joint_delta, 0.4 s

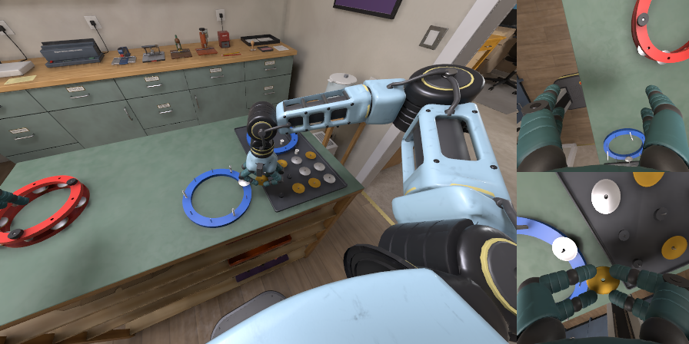R joints 112 52 -116 118 -82 77 6, 418 -193 60, 0 -1 -100, -57 -82 1, 13, tips 19 -14 108, 19 15 108, -19 15 108, -19 -15 108. L joints 125 70 -107 104 -75 102 22, 437 343 199, 0 0 -100, 98 -21 0, 112, tips 19 66 131, 19 -66 131, -19 -66 131, -19 66 131. Torso joints 679. Base. Head -26 49. Camera 123 -34 496, 59 -29 -76, -44 -90 0

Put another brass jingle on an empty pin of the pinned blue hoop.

R454396515487485459593487t500502499i500497498m500497498r500504498 L500501500501500500501500 B500500500
